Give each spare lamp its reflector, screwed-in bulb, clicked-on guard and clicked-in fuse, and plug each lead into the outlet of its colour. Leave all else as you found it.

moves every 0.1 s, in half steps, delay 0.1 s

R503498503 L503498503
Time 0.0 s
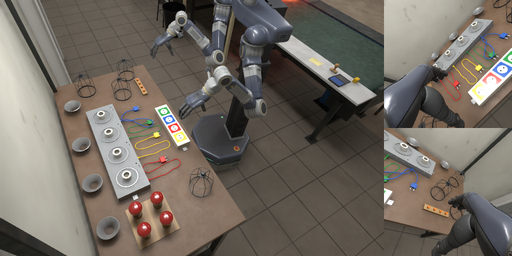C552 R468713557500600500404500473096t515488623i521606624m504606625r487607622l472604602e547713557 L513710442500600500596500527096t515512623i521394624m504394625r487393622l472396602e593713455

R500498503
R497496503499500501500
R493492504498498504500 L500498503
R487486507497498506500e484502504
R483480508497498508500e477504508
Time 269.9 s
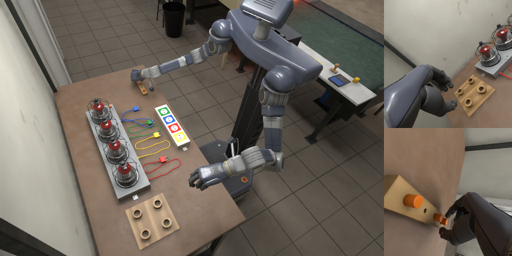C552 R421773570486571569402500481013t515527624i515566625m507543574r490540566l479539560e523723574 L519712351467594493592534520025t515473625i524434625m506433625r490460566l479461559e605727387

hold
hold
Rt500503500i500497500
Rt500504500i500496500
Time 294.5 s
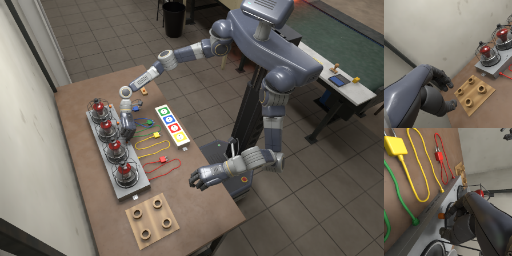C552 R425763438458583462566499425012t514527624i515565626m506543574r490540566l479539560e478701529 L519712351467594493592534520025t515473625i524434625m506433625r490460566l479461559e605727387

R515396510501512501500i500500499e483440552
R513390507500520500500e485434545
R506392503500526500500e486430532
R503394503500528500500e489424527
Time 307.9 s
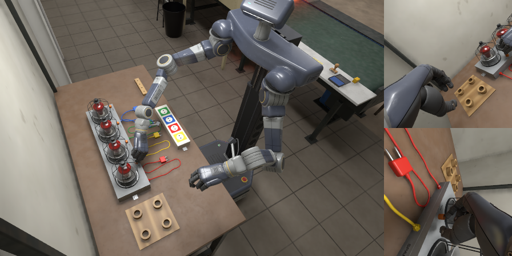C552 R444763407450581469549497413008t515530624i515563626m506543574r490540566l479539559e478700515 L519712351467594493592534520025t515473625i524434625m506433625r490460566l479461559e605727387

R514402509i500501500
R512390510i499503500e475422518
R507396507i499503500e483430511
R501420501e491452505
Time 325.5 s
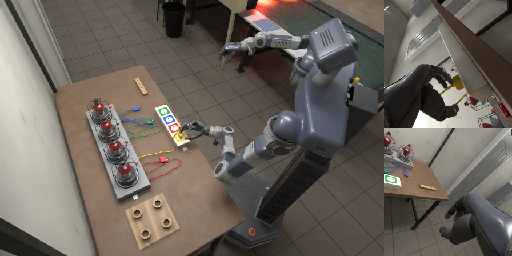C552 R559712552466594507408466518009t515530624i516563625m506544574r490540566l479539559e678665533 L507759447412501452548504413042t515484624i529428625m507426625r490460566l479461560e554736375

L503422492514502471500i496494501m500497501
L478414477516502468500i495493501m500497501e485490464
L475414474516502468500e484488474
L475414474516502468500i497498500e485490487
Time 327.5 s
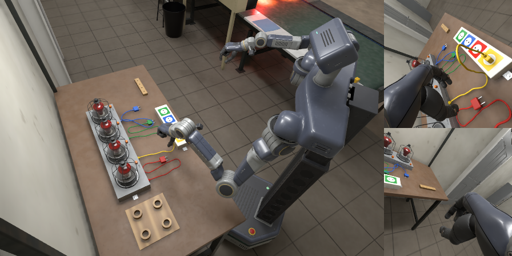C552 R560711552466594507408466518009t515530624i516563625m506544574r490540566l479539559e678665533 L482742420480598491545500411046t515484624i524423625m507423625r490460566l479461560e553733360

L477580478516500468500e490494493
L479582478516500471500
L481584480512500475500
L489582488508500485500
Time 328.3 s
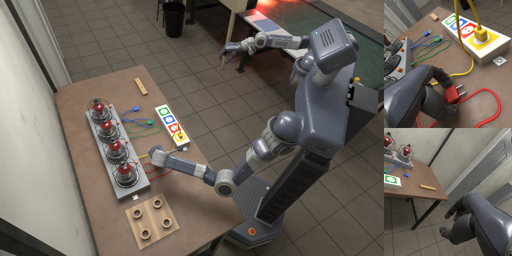C552 R560711552466594507408466518009t515530624i516563625m506544574r490540566l479539559e678665533 L477776415513599506544500410046t515484624i524423625m507423625r490460566l479461560e551732361

hold
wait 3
L503500500
L501500501
hold
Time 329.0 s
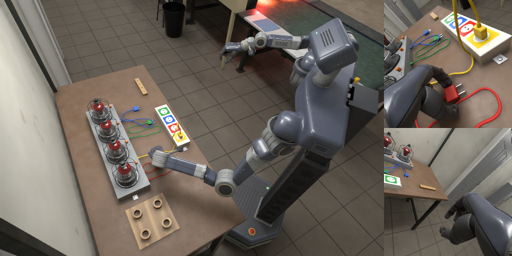C552 R560711552466594507408466518009t515530624i516563625m506544574r490540566l479539559e678665533 L477777415512599506544500410046t515484624i524423625m507423625r490460566l479461560e551732361

hold
hold
L501500499500502500500t500495500i500505500m500505500
L501500499500504500500
Lt500495500i500505500m500505500
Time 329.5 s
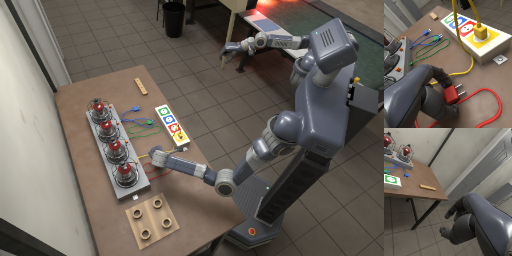C552 R560711552466594507408466518009t515530624i516563625m506544574r490540566l479539559e678665533 L477777415512599506543500410044t515483624i524424625m507424625r490460566l479461560e551732362

Lt500496500i500505500m500505500
Lt500496500i500505500m500505500
Lt500496500i500501500m500505500
Lt500495500i500499500m500499500
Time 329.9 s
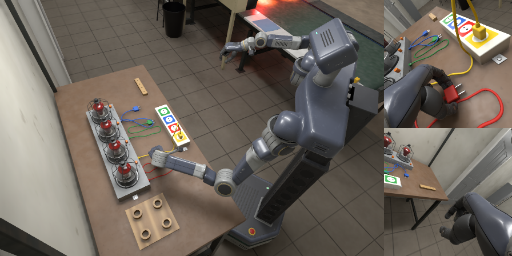C552 R560711552466594507408466518009t515530624i516563625m506544574r490540566l479539559e678665533 L477777415513599505542500409034t515479624i524430626m507430625r490460566l479461560e551732362

Lt500494500
Lt500493500
Lt500493500
L501500499t500492500
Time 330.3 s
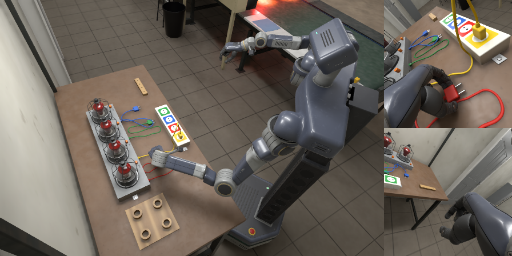C552 R560711552466594507408466518009t515530624i516563625m506544574r490540566l479539559e678665533 L477777415513599505542500409034t515477625i524428626m507429626r490460566l479461560e551732362

Lt500491498i499504499m500504499
Lt501480494i499511498m499509497r500500498l501499498
Lt502470489i498516496m499515495r500500497
Lt503468488i498517496m499516495r500500497l501500497
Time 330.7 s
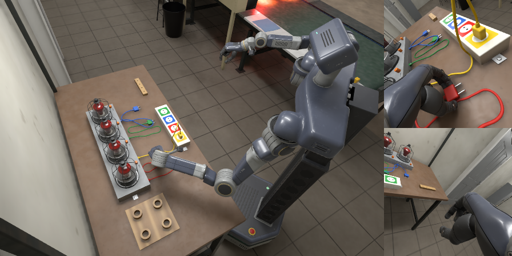C552 R560711552466594507408466518009t515530624i516563625m506544574r490540566l479539559e678665533 L477777415513599505542500409031t515475625i524429626m507429625r490460565l479461559e551732362

Lr500500497l501500497
Lr500500497
L501496499r500500497l500500498
L501484499r500500497l500500498
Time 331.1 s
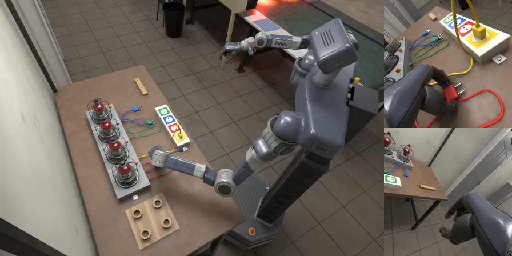C552 R560711552466594507408466518009t515530624i516563625m506544574r490540566l479539559e678665533 L477777415513599505542500409030t515474625i523430626m506430625r490460561l479461555e551732362

L501450499l500500498
L500414500500500503500r500499498l500499498
L498398516497500508500
L496398531492498515500e475480496
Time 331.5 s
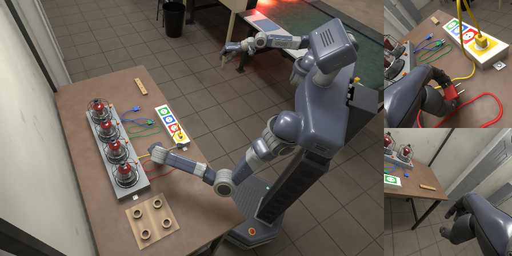C552 R560712552466594507408466518009t515530624i516563625m506544574r490540566l479539559e678665533 L477767415511599505542500409029t515474625i523429626m506430626r490460558l479460553e549731361

L494404547489498524500r499499499l500499499e470478503
L493410556486498529500e467478512
L493412562484498532500
L493414562484498532500r500499499l500499499
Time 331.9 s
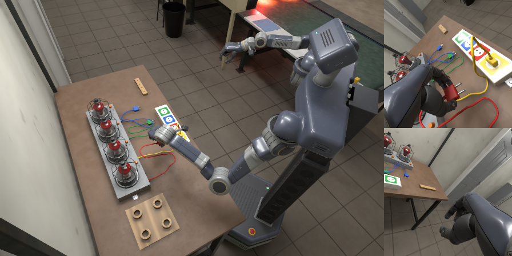C552 R560711552466594507408466518009t515530624i516563625m506544574r490540566l479539559e678665533 L475748423498600499543500410029t515474625i523429626m506430626r490459557l478459552e543726361

L494418563485498534500
L498422565485498534500
L509438571484498532500
L522456578484498532500
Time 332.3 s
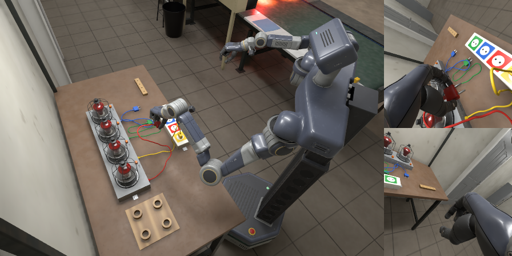C552 R560712552466594507408466518009t515530624i516563625m506544574r490540566l479539559e678665533 L472729437473595486545500411029t515474625i523429626m506430626r490458556l478458551e534719368

L534478586485498534500
L547494588485498534500e491486558
L561508580484498532500e498492557
L573518566484498532500e510500557
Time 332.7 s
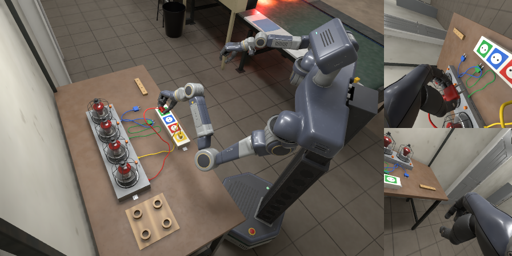C552 R560712552466594507408466518009t515530624i516563625m506544574r490540566l479539559e678665533 L478721457449581473547500412029t515474625i523429626m506430626r490458556l478458551e530714381

L585526552484498532500e518510551
L588534538482498533500e521514549
L577548526481498532500e524516540
L559560519482498531500e526518530
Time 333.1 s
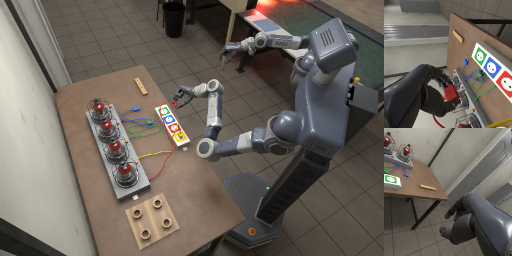C552 R560712552466594507408466518009t515530624i516563625m506544574r490540566l479539559e678665533 L495726469431562462548500412029t515474625i523429626m506430626r490458556l478458551e533716392

L538572511484500532500e525520521
L521582505484500532500e525520515
L511590500482500531500e526518519
L504590499482500531500
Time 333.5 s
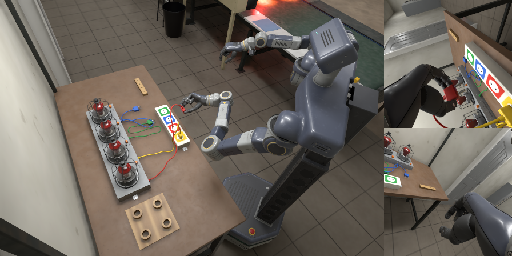C552 R560712552466594507408466518009t515530624i516563625m506544574r490540566l479539559e678665533 L504741472419538455549500413029t515474625i523429626m506430626r490458556l478458551e539720397

L488580490484500526500
L469564479488500519500
L456542470494502511500
L447520467
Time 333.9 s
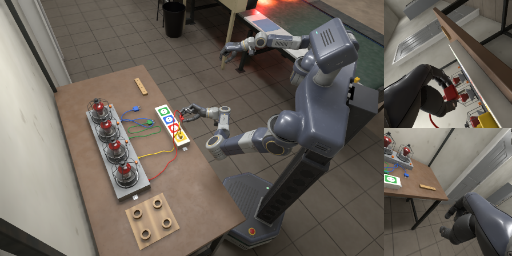C552 R560712552466594507408466518009t515530624i516563625m506544574r490540566l479539559e678665533 L501758471414515451549500413029t515474625i523429626m506430626r490458556l478458551e544724400

L460506475
L481502485
L495500494
hold
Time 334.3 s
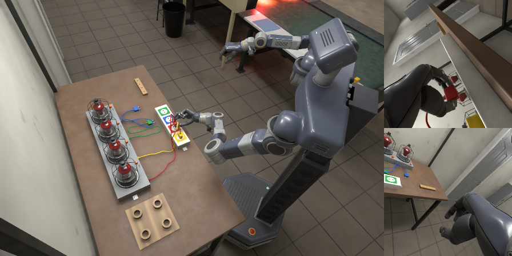C552 R560711552466594507408466518009t515530624i516563625m506544574r490540566l479539559e678665533 L492761466413514452548500412029t515474625i523429626m506430626r490458556l478458551e542724395

hold
hold
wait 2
L502498496
hold
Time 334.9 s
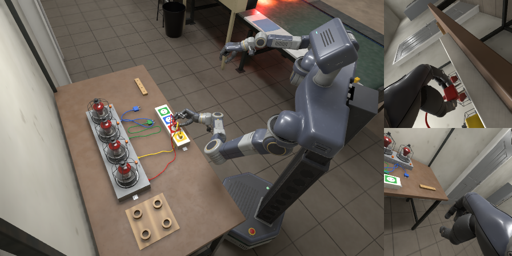C552 R560712552466594507408466518009t515530624i516563625m506544574r490540566l479539559e678665533 L492761466413514452548500412029t515474625i523429626m506430626r490458556l478458551e542724395

hold
L500498497
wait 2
L499500496497498497500
L500502494494496497500
L500502494496496498500
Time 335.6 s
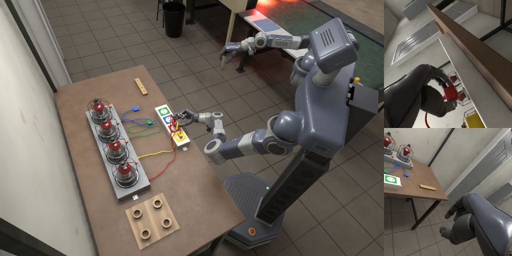C552 R560712552466594507408466518009t515530624i516563625m506544574r490540566l479539559e678665533 L492761465414514451549498413029t515474625i523429626m506430626r490458556l478458551e542724395

L500504497
L500508497
L500512497
L501516499
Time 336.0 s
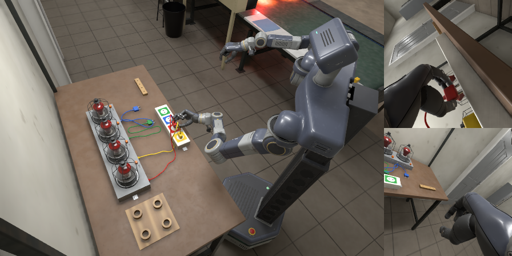C552 R560712552466594507408466518009t515530624i516563625m506544574r490540566l479539559e678665533 L492763465415514450550497414029t515474625i523429626m506430626r490458556l478458551e543724396

L503518497
L502522496
L502522496
L500516494
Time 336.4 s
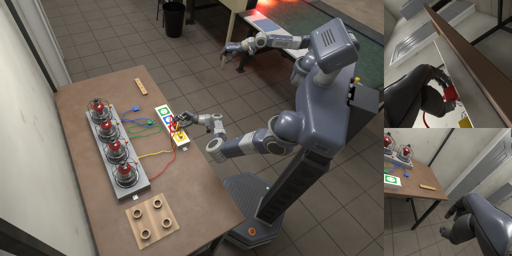C552 R560711552466594507408466518009t515530624i516563625m506544574r490540566l479539559e678665533 L492765465414513450550497414029t513474625i523430626m506430626r490458556l478458551e544725397

hold
Lt508469489r500499499
hold
Lt506476493i499512497m500512496
L502504496499500499500t502492498i500504499m500504499r500500501
L500500497500500500500t500501500i500499500m500499500r500501501
L500500497t500502500i500498500m500498500
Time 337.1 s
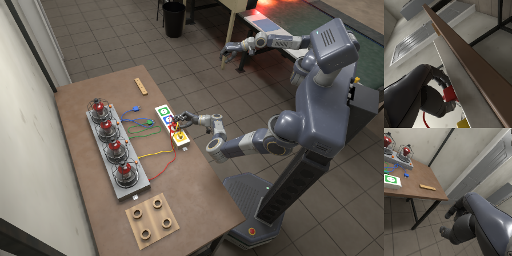C552 R560712552466594507408466518009t515530624i516563625m506544574r490540566l479539559e678665533 L492766465414513450550497413030t512474625i523430626m506429626r490457556l478458551e544725397

L502498496t500502500i500497500m500497500
L502490496t500503500i500496500m500496500
L501482499t502507500i500495500m500495500r500501502l500502504
L501470499t502505500i500497500m500497500r500501506l500501503e487490498
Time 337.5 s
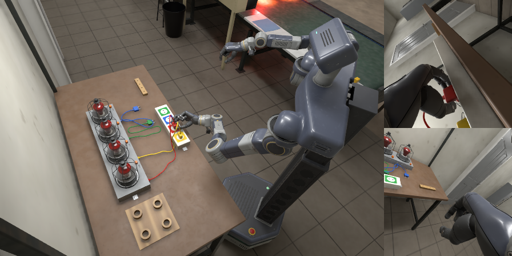C552 R560712552466594507408466518009t515530624i516563625m506544574r490540566l479539559e678665533 L492765465414513450550497413037t512478625i523426626m506426626r490458556l478458551e544725397

L500464494t502503500i501500500m501500500r500500505l501502505e485488492
L503468483t502500500r500500503l501500503
L508478476r500500502l500500503
L509496478r500500502l500500502
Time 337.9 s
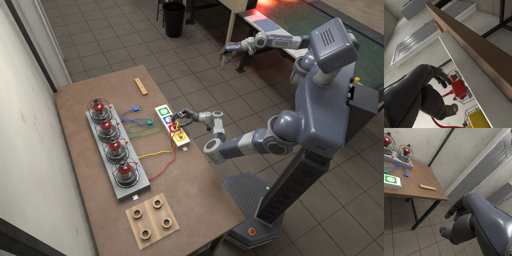C552 R560712552466594507408466518009t515530624i516563625m506544574r490540566l479539559e678665533 L492759464414513450550497413044t514482625i524424626m506424626r490459562l479460556e541723394

L506512483r500500502
L506522489r500500502l500500501
L505526490l500500501
L505530490i502502500r500501501
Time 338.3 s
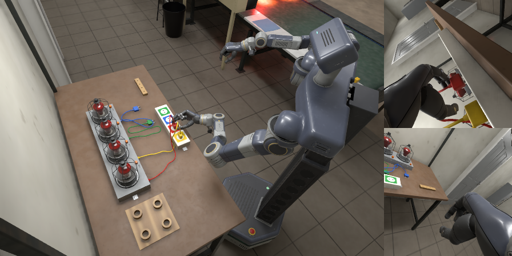C552 R560711552466594507408466518009t515530624i516563625m506544574r490540566l479539559e678665533 L493759461414512450550498413044t515482625i522423626m507424626r490459564l478460558e542725391

L505534490i503503499m500501499r500501501
L505536490i505504499l501501501
L503538489i506505499
Li507507500m500503500
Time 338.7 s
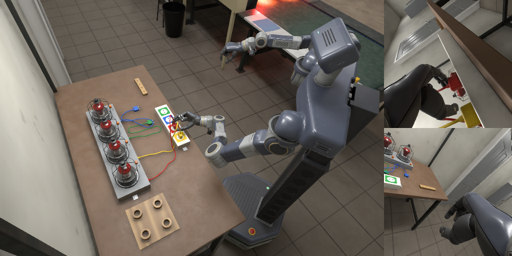C552 R560711552466594507408465518009t515530624i516563625m506544574r490540566l479539559e678665533 L494761461414511451550501413045t515482625i518421625m506423625r490460566l478460559e543725391

Li508507500
L505534490i508508500m501504499
Li509509500
Li509510500m501505499
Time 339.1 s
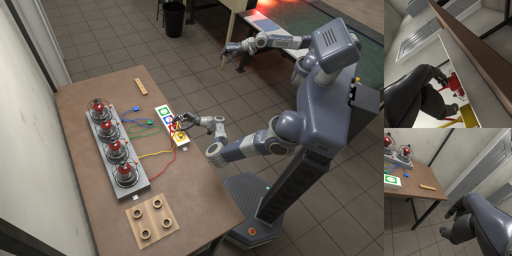C552 R560711552466594507408465518009t515530624i516563625m506544574r490540566l479539559e678665533 L494761461413510451550503413045t515482625i518421625m506423626r490460566l479461560e543725391

L503532489
L505536487i509510499
L505540487
L505542487i510511499
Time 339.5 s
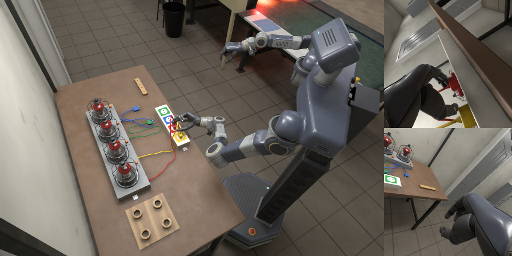C552 R560711552466594507408465518009t515530624i516563625m506544574r490540566l479539559e678664533 L494762461413510451549503413044t515482625i519422626m507425625r490460566l479461560e543726391

hold
hold
L503536489i511512498
L503528489i511513498
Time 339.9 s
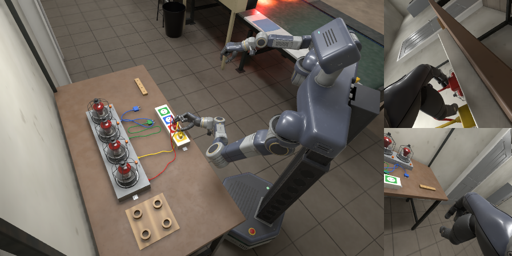C552 R560711552466594507408465518009t515530624i516563625m506544574r490540566l479539559e678664533 L494762461413510451549504413044t515482625i519422626m506424625r490460566l479461560e543726392

L503518492
L506508495
L516502502i509513498m499503499
L534500512m499502499
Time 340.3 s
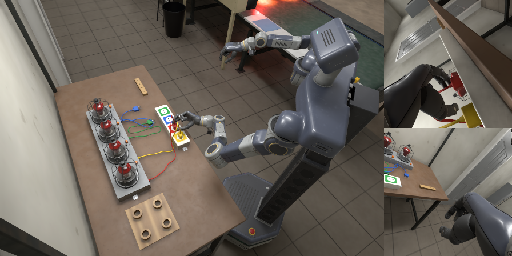C552 R560712552466594507408466518009t515530624i516563625m506544574r490540566l479539559e678665533 L494760461414511451550502413042t515482625i524424626m507426625r490460566l479461560e543725391

L560498526i504512497
L574498532i502508498m500501500e516500543
L552484523i498495501m500498501
L524478511i495490502
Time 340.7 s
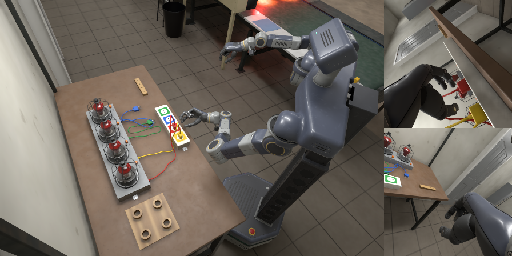C552 R560712552466594507408466518009t515530624i516563625m506544574r490540566l479539559e678665533 L505758467414513450550498413036t515482625i530436623m506427625r490460566l479461560e545726397

Li495491502
L500496497i497495501m500499500
L500498497i498498500
Li499499500
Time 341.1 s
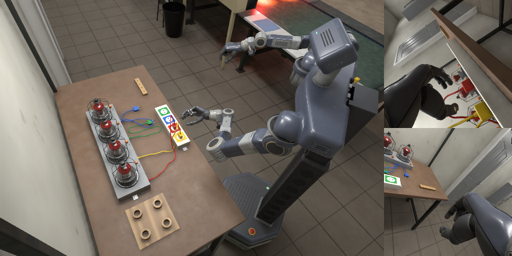C552 R560711552466594507408466518009t515530624i516563625m506544574r490540566l479539559e678665533 L507756467414513450550497413041t515482625i525426625m506425625r490460566l479461560e545725398

hold
hold
hold
B500497503
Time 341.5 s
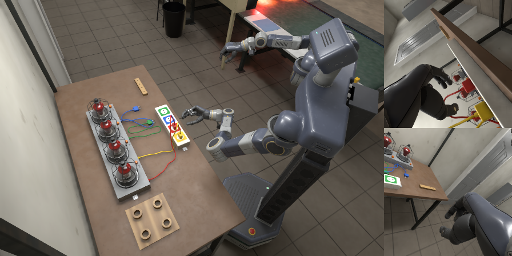C552 R560711552466594507408466518009t515530624i516563625m506544574r490540566l479539559e678665533 L507756468414513450550497413042t515482625i524425625m506425625r490460566l479461560e545725399

B500493507
B500489510
B500486513
B500483516
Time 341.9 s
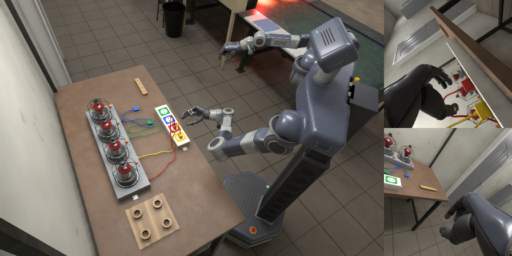C552 R558711553466594506408466516009t515530624i516563625m506544574r490540566l479539559e677665536 L507756468415513448552497415042t515482625i524425625m506425625r490460566l479461560e546725399

B501480519
B501477522
B501474526
B501471529
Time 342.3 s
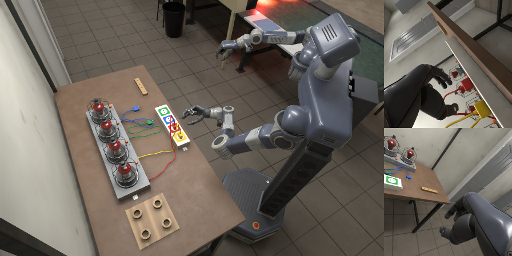C552 R554711557466594504407466510009t515530624i516563625m506544574r490540566l479539559e674665546 L508756468419513443557497418042t515482625i524425625m506425625r490460566l479461560e551725402

B501468531
B501465534
B501462537
B501459540
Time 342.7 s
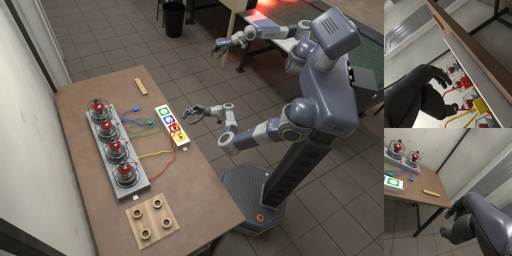C552 R546711561466594500406466501009t515530624i516563625m506544574r490540566l479539559e667665562 L509756468425513435565497424042t515482625i524425625m506425625r490460566l479461560e558725407

B502456542
B502454545
B502452547
B502450549
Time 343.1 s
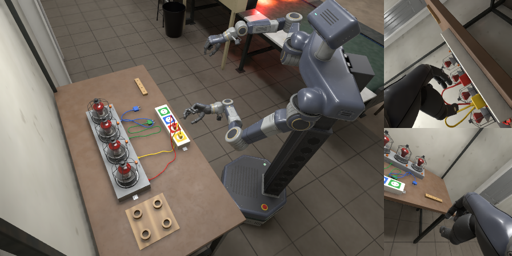C552 R535712566466594496407466488009t515530624i516563625m506544574r490540566l479539559e655665583 L511756470434513426575497434042t515482625i524425625m506425625r490460566l479461560e568725415

B503447551
B503445554
B503443556
B503442557
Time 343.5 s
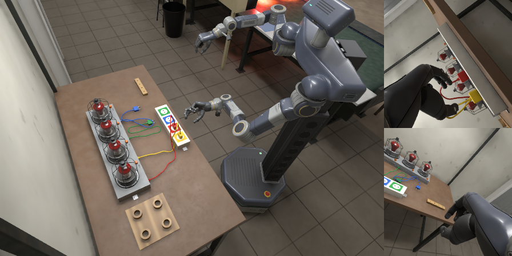C552 R521711570467594490410466473009t515530624i516563625m506544574r490540566l479539559e637665606 L513756471447513416585497447042t515482625i524425625m506425625r490460566l479461560e578725426

B503440558
B503439560
B504437561
B504436562
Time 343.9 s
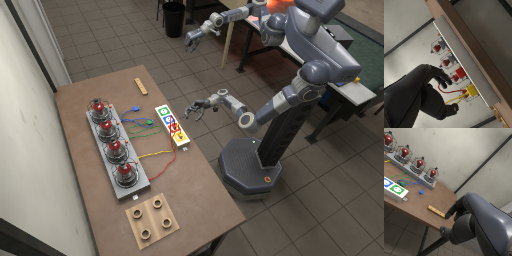C552 R505711572469594484416466457009t515530624i516563625m506544574r490540566l479539559e613665628 L516756473464513408593497463042t515482625i524425625m506425625r490460566l479461560e587725440

B504435563
B504435564
B504434564
B504434565
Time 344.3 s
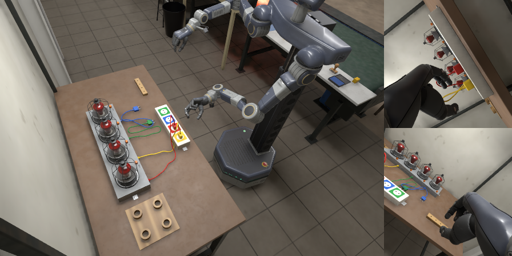C552 R487712571473594479426466442009t515530624i516563625m506544574r490540566l479539559e583665646 L517756475482513402598497482042t515482625i524425625m506425625r490460566l479461560e594725457

B504433565
B504433565
B504433565
B504434565
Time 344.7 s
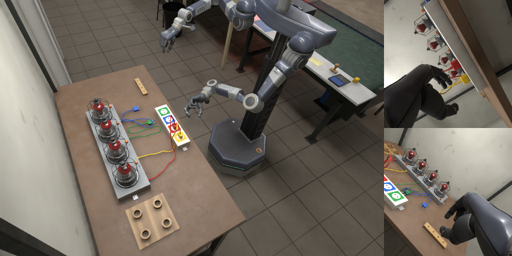C552 R470711566478594474439466428009t515530624i516563625m506544574r490540566l479539559e548665659 L518756478502513401600497502042t515482625i524425625m506425625r490460566l479461560e597725476

B504434565
B504435564
B504435563
B504436562
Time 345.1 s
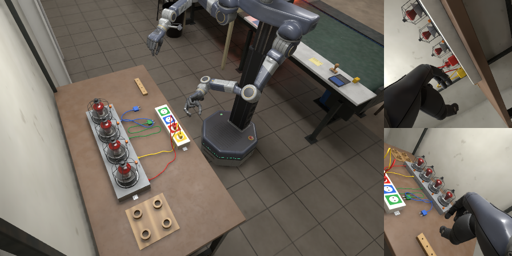C552 R454712557484594470455466418009t515530624i516563625m506544574r490540566l479539559e512665664 L519756481522513403598497522042t515482625i524425625m506425625r490460566l479461560e597725495

B504437561
B503439560
B503440559
B503442557
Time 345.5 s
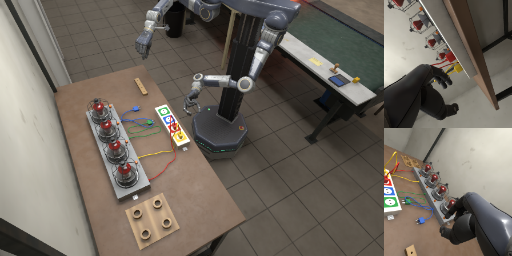C552 R441712547490594467471466411009t515530624i516563625m506544574r490540566l479539559e478665662 L519756484540513409592497540042t515482625i524425625m506425625r490460566l479461560e593725512

B503443555
B503445553
B503447552
B502450550
